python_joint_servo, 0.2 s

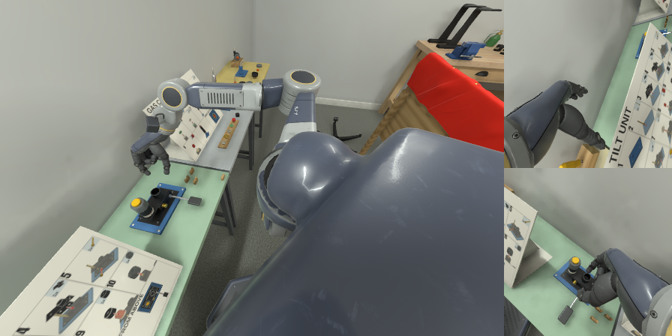R joints 63 95 -86 97 112 -57 0, 484 -177 228, -18 22 -96, 82 58 -2, 25, tips 15 19 124, 15 75 125, 6 43 74, -10 40 66, -22 40 59. L joints 83 79 -44 110 92 -100 3, 387 344 325, 0 0 -100, -94 35 0, 96, tips 15 12 123, 21 -106 124, 4 -106 125, -13 -107 122, -28 -104 102. Torso joints 566. Base. Head -57 50. Camera 74 -65 622, 34 -54 -77, -84 -54 0
right.servo_j([1.097, 1.661, -1.510, 1.687, 1.960, -0.998, -0.001])
right.gripper.move(0.025)
right.move_thumb(0.015, 0.019, 0.124)
right.move_index(0.015, 0.075, 0.125)
right.move_middle(0.006, 0.043, 0.074)
right.move_ring(-0.010, 0.040, 0.066)
right.move_little(-0.022, 0.040, 0.059)
left.servo_j([1.447, 1.383, -0.771, 1.915, 1.614, -1.738, 0.050])
left.gripper.move(0.096)
left.move_thumb(0.015, 0.012, 0.123)
left.move_index(0.021, -0.106, 0.124)
left.move_middle(0.004, -0.106, 0.125)
left.move_ring(-0.013, -0.107, 0.122)
left.move_little(-0.028, -0.104, 0.102)
torso.move(0.566)
base.move(0.000, 0.000, 0.000)
head.move(-1.003, 0.877)

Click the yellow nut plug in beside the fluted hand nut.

right.servo_j([1.106, 1.650, -1.510, 1.685, 1.959, -1.006, -0.014])
right.move_index(0.015, 0.074, 0.125)
right.move_middle(0.006, 0.043, 0.075)
right.move_ring(-0.010, 0.041, 0.066)
right.move_little(-0.021, 0.039, 0.060)
left.servo_j([1.448, 1.378, -0.775, 1.917, 1.609, -1.735, 0.048])
torso.move(0.567)
head.move(-1.002, 0.876)
